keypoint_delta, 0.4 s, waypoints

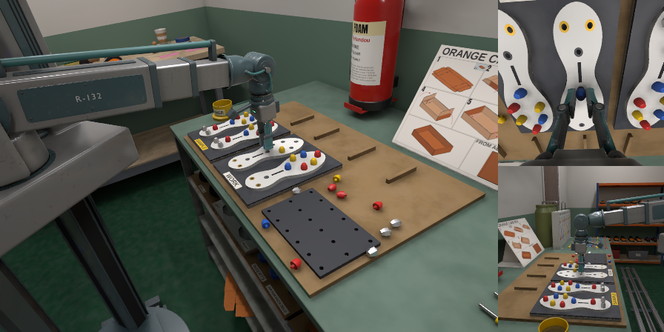R -5 457 831, 0 100 0, -44 0 90, 18. Base. Camera 525, -7 54 84, 99 12 0

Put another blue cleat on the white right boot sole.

R502512500492499516508499485 B500500500
